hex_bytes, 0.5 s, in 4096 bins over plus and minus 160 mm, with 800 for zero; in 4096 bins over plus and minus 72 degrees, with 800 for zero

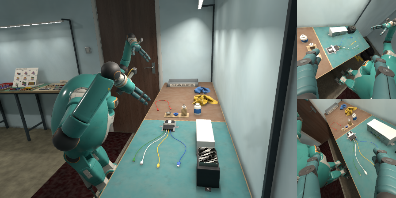R -83 263 887, 27 61 74, 76 34 -55, 126, tips 0 -75 146, 12 74 147, -12 74 147. L -66 154 1477, 33 59 -74, -69 -38 -61, 126, tips 0 75 145, 12 -74 147, -12 -74 147. Base. Camera 631, -2 31 95, 100 7 0

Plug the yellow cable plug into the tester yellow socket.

80781F80C8037FA81500080080080080080080080080080081A7CB81E7F77EC7EB000800800800800800800800800800800800800
